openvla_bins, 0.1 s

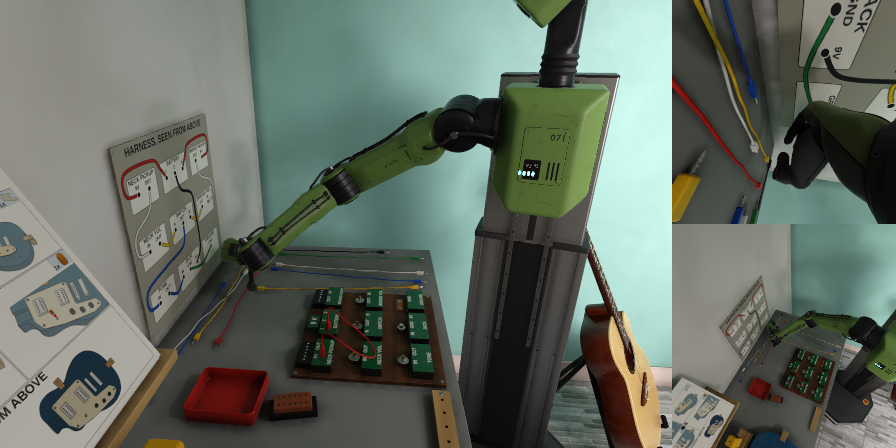R -267 97 1253, 17 16 97, -96 -20 20, 7, tips 17 31 106, 18 63 107, 6 44 74, -10 40 66. Base. Camera 1412, -2 -92 -38

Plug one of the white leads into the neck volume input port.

129 135 131 123 127 128 14 128 128 128 128 128 128 128 128 128 128 128 128 128 128 128
